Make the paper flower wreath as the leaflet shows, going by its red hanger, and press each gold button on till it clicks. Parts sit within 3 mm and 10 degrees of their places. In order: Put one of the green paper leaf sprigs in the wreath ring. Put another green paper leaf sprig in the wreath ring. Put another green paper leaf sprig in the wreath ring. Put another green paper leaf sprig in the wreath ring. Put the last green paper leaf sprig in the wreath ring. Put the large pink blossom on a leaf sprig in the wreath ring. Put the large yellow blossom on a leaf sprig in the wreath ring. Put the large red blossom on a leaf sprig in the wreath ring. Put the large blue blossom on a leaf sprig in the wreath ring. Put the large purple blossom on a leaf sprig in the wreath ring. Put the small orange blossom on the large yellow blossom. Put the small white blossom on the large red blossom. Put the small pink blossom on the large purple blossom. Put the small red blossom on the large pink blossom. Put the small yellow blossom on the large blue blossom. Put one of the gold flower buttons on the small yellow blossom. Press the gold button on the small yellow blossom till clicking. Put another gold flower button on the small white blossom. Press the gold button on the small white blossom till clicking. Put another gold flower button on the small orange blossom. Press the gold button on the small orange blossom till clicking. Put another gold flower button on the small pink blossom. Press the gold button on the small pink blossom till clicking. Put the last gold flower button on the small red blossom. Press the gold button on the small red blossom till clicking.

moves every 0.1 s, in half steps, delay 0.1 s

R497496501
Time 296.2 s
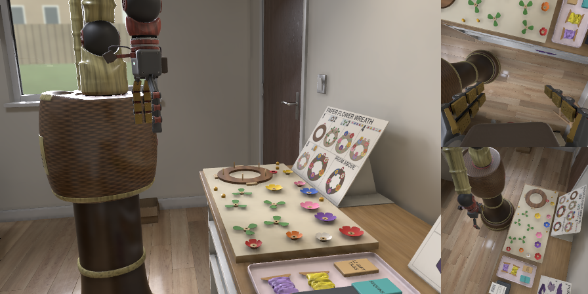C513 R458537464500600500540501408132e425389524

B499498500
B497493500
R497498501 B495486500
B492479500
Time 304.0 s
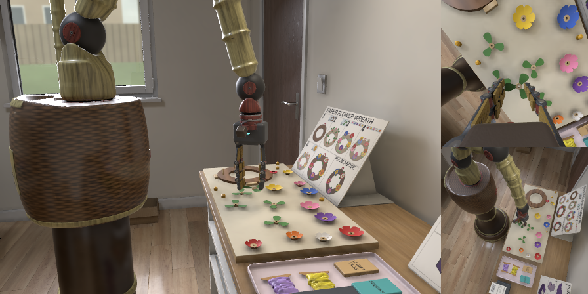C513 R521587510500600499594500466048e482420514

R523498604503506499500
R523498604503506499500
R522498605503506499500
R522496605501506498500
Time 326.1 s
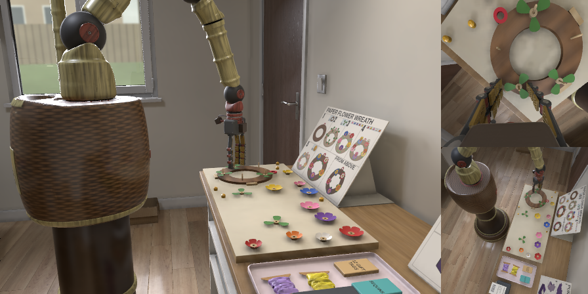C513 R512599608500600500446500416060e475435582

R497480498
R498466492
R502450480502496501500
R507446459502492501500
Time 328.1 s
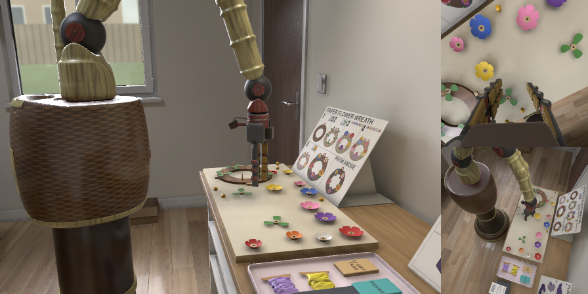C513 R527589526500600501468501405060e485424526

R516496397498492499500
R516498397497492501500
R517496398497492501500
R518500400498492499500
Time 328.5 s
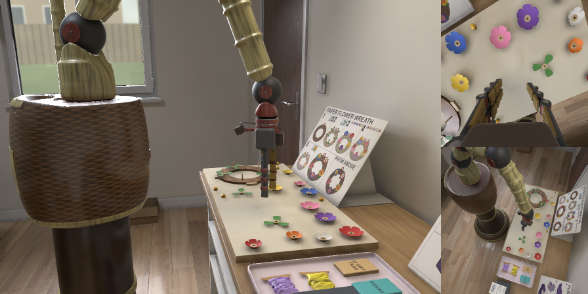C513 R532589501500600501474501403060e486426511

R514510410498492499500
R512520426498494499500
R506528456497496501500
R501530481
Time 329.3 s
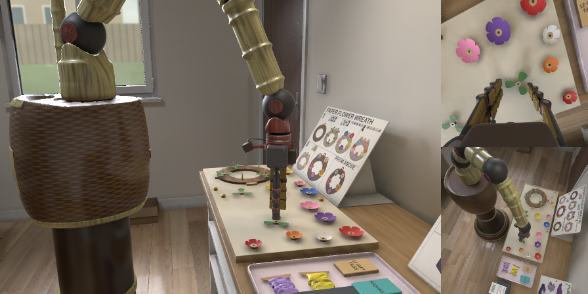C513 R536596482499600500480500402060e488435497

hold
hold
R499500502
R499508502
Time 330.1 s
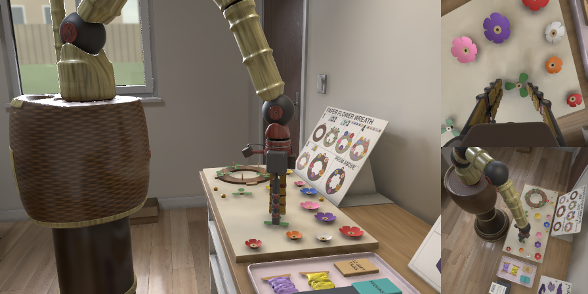C513 R536601482499600500480500402060e489438497

hold
hold
hold
hold
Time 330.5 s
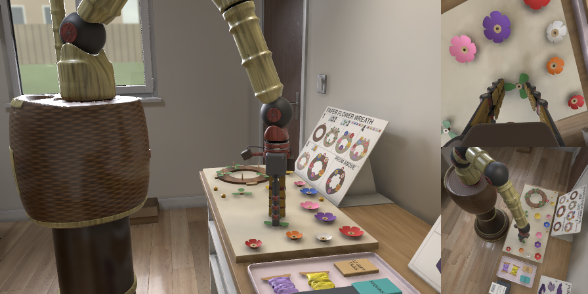C513 R536602482500600500481500402047e489439497

hold
hold
R497492501
R497482501
R498466503
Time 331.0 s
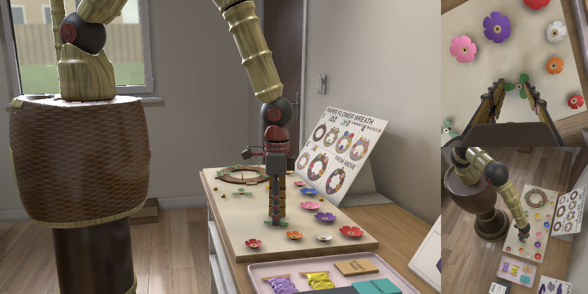C513 R536601482500600500481500402047e489439497

R497446508
R494436520
R486448551
R480468581501498503500
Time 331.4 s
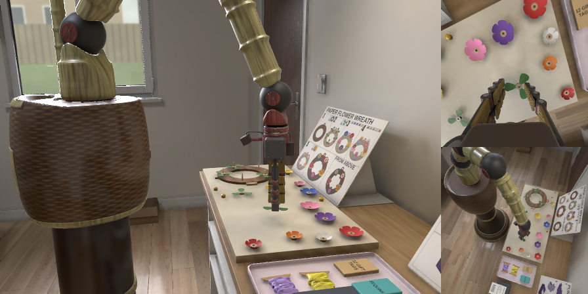C513 R535590485501600500480500402047e486430499

R479484597
R480494603500498500500
R475498602
R475498602
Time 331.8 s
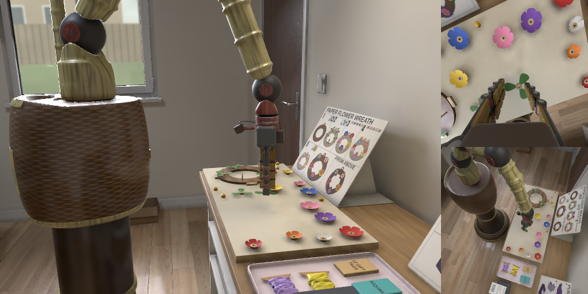C513 R531588506500600499482499402047e485425512

R476496601503498499500
R476496601
R475496602502498501500
R477498603
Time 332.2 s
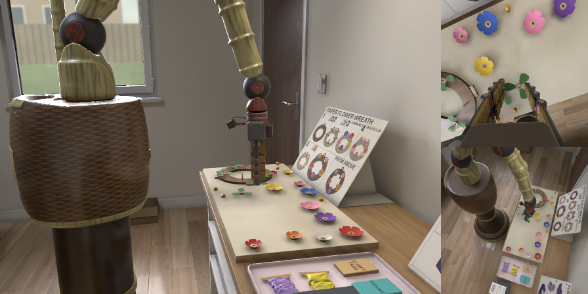C513 R527588525500600500483500401047e484422526

R478498602
R478496602503498499500
R475496602
R476498598
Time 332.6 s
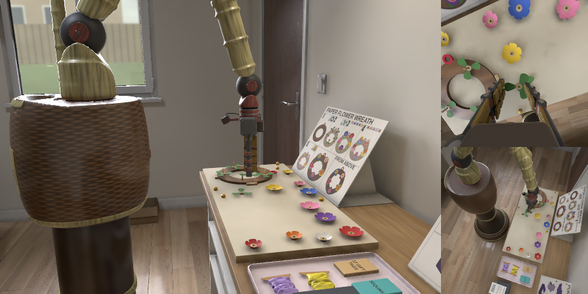C513 R522588550500600500484500401047e482422541

R480502588502498501500
R484506572
R490512546
R495516521
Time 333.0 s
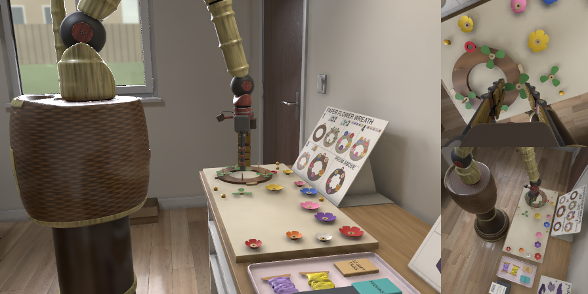C513 R518589566500600499485499401047e480423553

R498510503
hold
R499496497
hold
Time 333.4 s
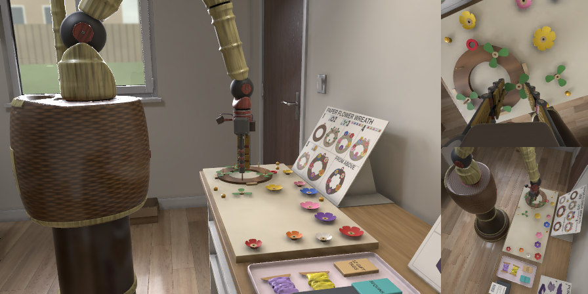C513 R518591569500600500485500401047e480425556

hold
hold
R498500499
R498502499500498500500
R498504499
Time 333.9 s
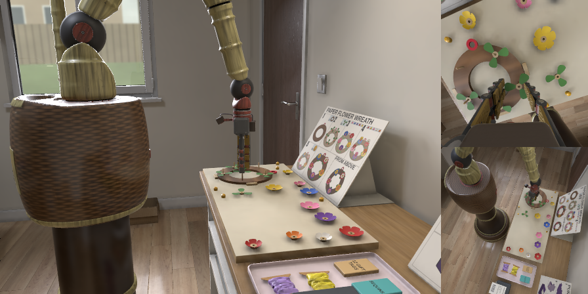C513 R518592569500600500485500401047e480425556

R498504499
R498508499
R498512499
R498516499
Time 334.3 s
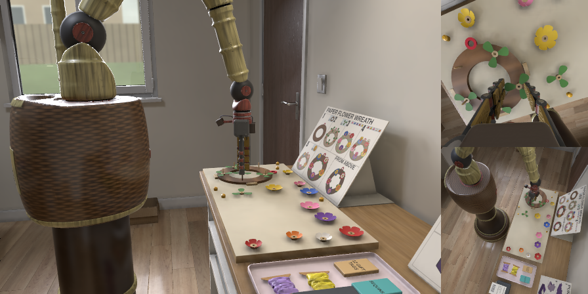C513 R518593569500600500486500401047e481426556

R498516499
R498516499
R498514499501500498512
R497510498
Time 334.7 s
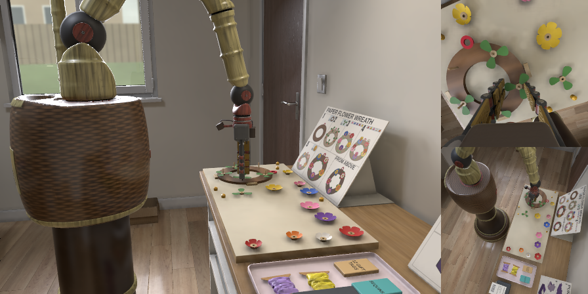C513 R518598569500600500486500401047e483430557

hold
hold
hold
hold
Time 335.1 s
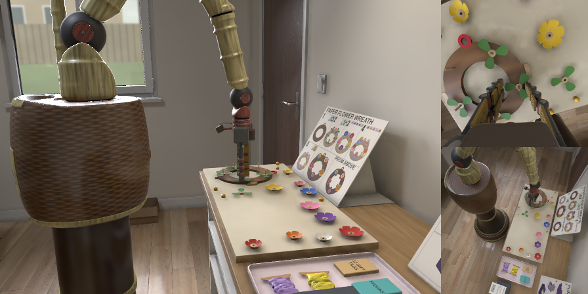C513 R517599569500600500486500401056e483431557

hold
hold
R499492497
R499478497
R498462492500498500500
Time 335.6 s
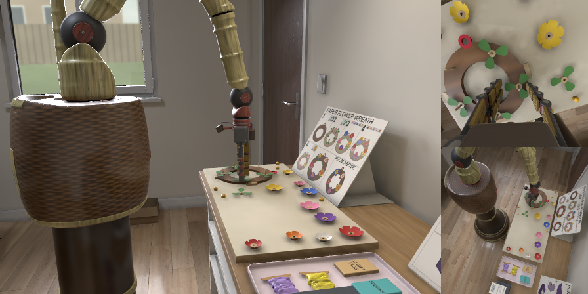C513 R517598569500600500486500401060e483431557

R497450473500494500500
R494450449500488500500
R492468417500486500500
R490492396499486502500
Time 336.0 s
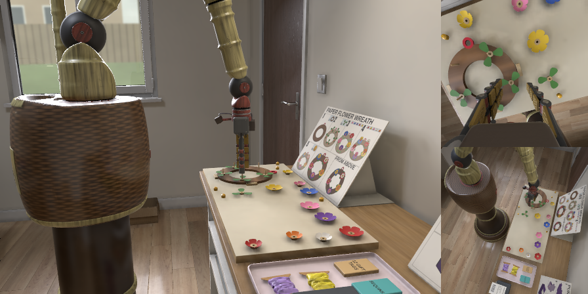C513 R517589562501600501492501400060e480423552

R491512394499486502500
R494522413498488499500
R493532447
R494532477498496499500
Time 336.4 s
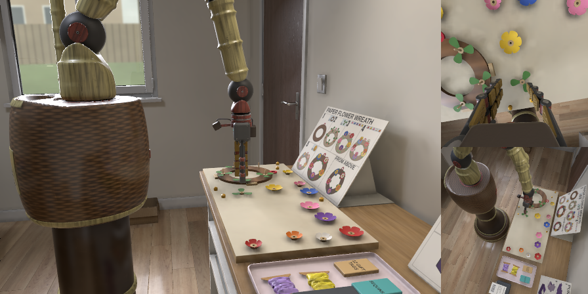C513 R515592541500600501501501400059e482423538

R496520495
R497506501
R497498501
hold
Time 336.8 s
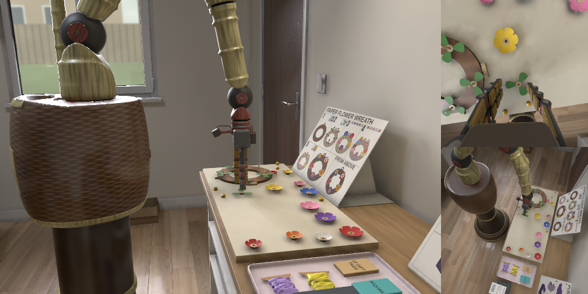C513 R515596540500600500503500400060e484427536

hold
hold
R497500501
R497510501
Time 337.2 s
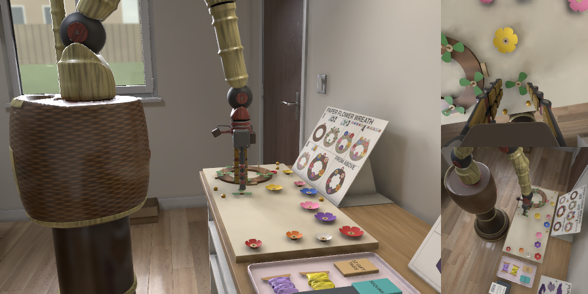C513 R515596540501600500502500400059e484427536

R497518501
R497520501
R500516500500500500487
R497508501
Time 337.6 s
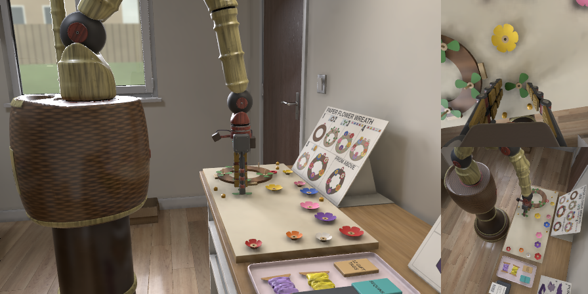C513 R515600540500600500502500400060e486430536

hold
hold
hold
hold
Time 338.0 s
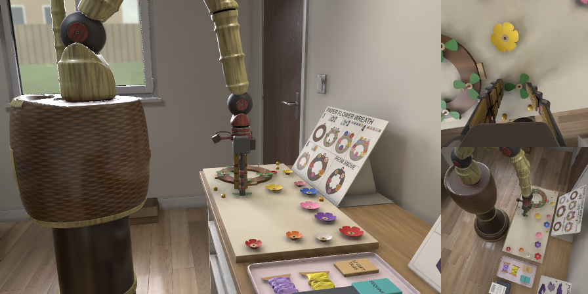C513 R515601540500600500502500400053e486431537

hold
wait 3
R498494499
R498482499
R499466502
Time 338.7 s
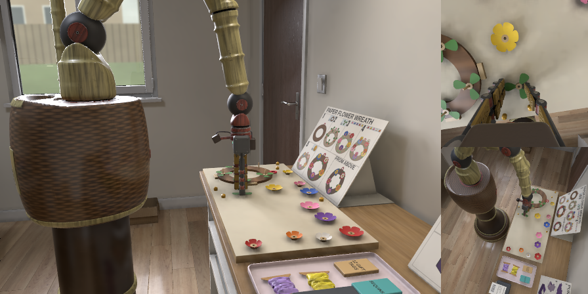C513 R515601540500600500502500400047e486431537

R500446507500496500500
R504438522500492500500
R512450552500492500500
R523470582500490500500
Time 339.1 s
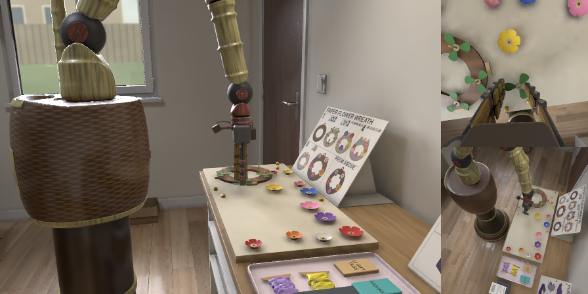C513 R515592542500600500505500400047e482423538

R529486598499490502500
R530494601500490500500
R528496600502488501500
R526496599503488499500
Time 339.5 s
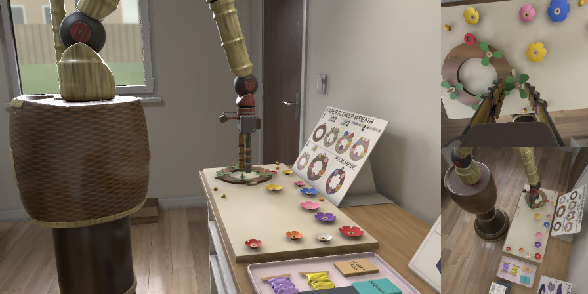C513 R522588561500600499512499401047e481423550

R529496598503490499500
R529496598503490499500
R529496598501490498500
R527498594501490498500
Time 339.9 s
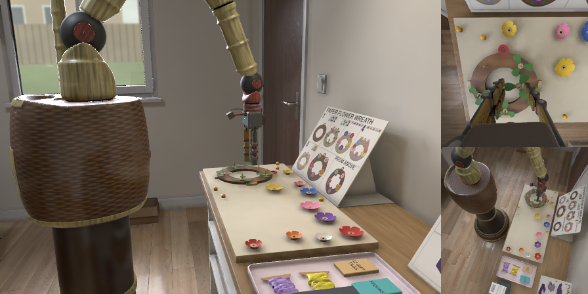C513 R528588583500600500521500402047e481427563

R526500586503490499500
R520504570502494501500
R514512544
R506516519
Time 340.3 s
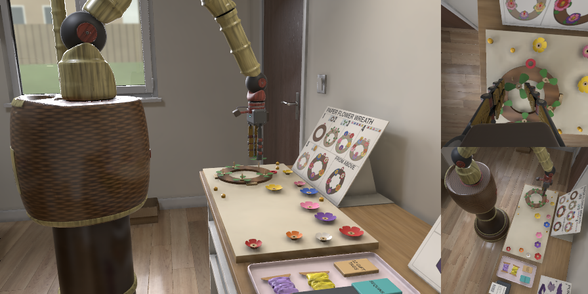C513 R534589602500600499527499404047e481433573

R502508504
R501498498
R498496496501498498500
hold
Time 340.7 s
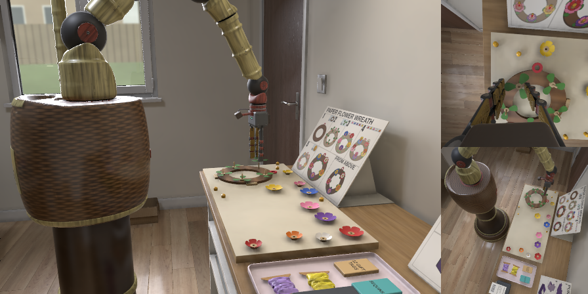C513 R535591605500600500527500404047e482436575

R498498499
hold
hold
hold
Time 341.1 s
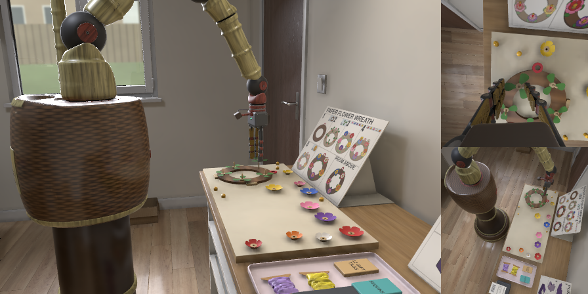C513 R535592605500600500528500404047e482436575

hold
R499500494
R501504496
R499506497
R499506497
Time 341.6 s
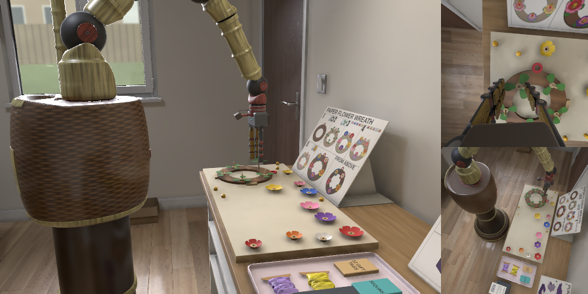C513 R535592605500600500528500404047e482436575

R498510496
R499514497
R498514499
R498514499
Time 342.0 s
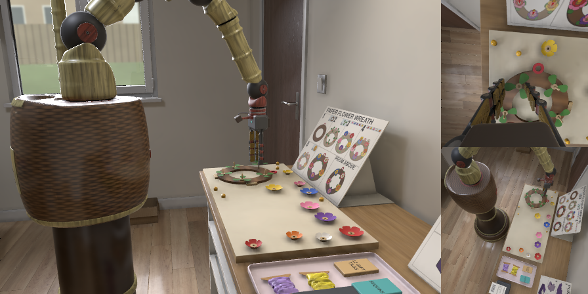C513 R535595605500600500528500404047e483439575

R499516497
R499514497500502500512
hold
hold
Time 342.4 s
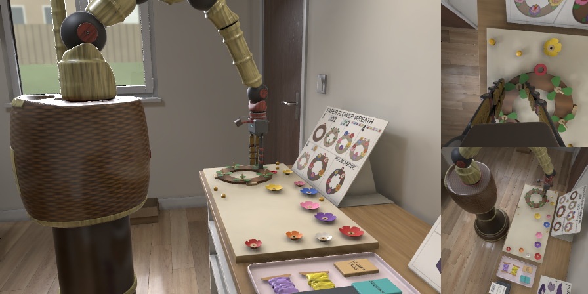C513 R535599605500600499527500404047e484442576

hold
hold
hold
hold
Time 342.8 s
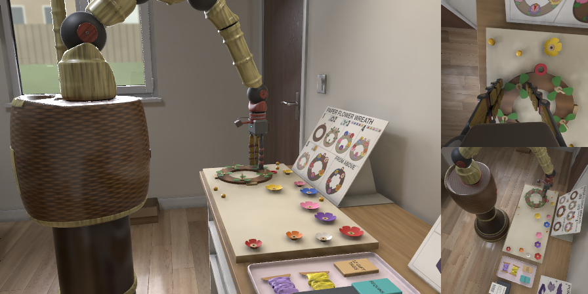C513 R535599605500600499527499404059e484442576

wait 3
R499492497501500498504
R499480497
R500464493502498501500
R504448481
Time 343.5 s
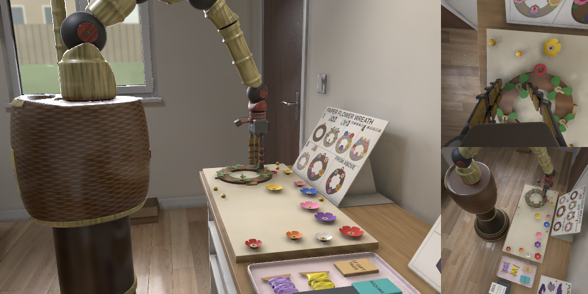C513 R535598605501600500527500404060e483441576

R509446460500498500500
R517466429500496500500
R525488405500496500500
R527498395499496502500
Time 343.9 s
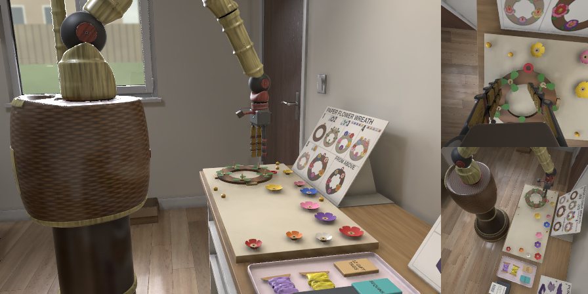C513 R536589599501600500529500404064e483433569

R529496396
R527496397498496499500
R527498397498496499500
R526496396498496499500
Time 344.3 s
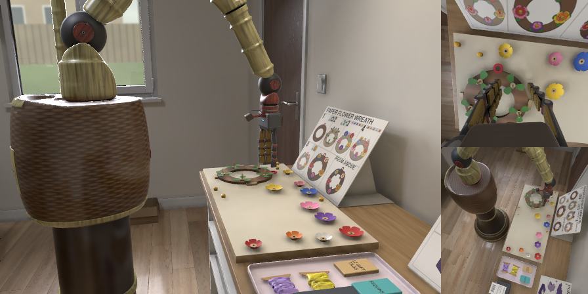C513 R544589574500600500532500405064e488432556

R526496396498496499500
R527496397498496499500
R527498397500496500500
R526498399
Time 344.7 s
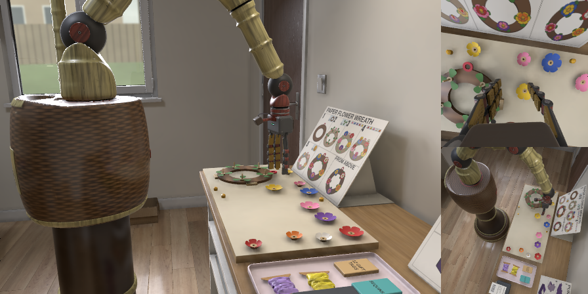C513 R550589552500600500535500406064e491432542

R526496399498496499500
R526496399
R526496399498496499500
R526496399498496499500
